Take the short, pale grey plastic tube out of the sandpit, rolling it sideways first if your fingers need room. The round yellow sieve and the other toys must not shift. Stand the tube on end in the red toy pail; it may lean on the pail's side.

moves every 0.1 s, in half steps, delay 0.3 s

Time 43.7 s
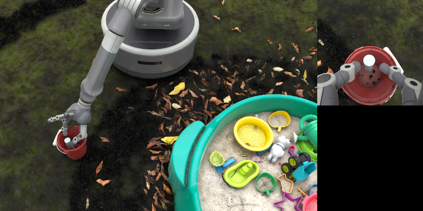C555 R408796417458576450424500564053t500461676i530624657m500537678r470624658e480675508

R528428535
R525440533
R520454525
R511476513
hold
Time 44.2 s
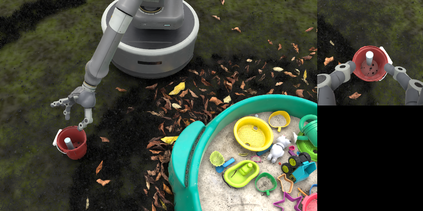C555 R415776426458576450424500564064t500455676i530625657m500542678r470625657e490657517

R499502502
hold
hold
hold
hold
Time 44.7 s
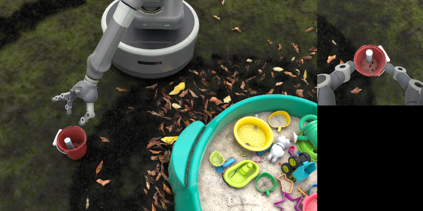C555 R416773428458576451424500565064t500455676i530625657m500542678r470625657e493655519

hold
hold
hold
hold
hold
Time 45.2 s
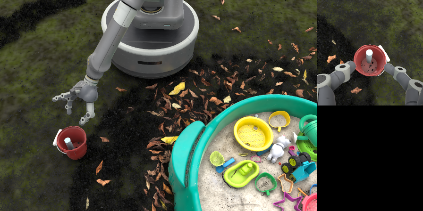C555 R416773428458576451424500565064t500455676i530625657m500542678r470625657e494655518

done
